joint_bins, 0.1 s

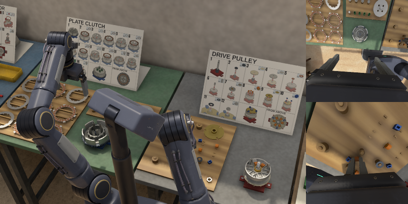R joints -66 45 -46 110 18 46 -26, 376 -24 36, 0 0 -100, 63 -77 0, 12. L joints -15 -5 -21 75 -23 107 -13, 323 392 356, 0 0 -100, 0 -100 0, 110. Torso joints 476. Base. Camera -654 -397 1432, 65 30 -70, 37 -93 -6

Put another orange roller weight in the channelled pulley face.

126 121 122 129 123 134 129 0 128 128 128 128 128 128 128 255 128 128 128 128
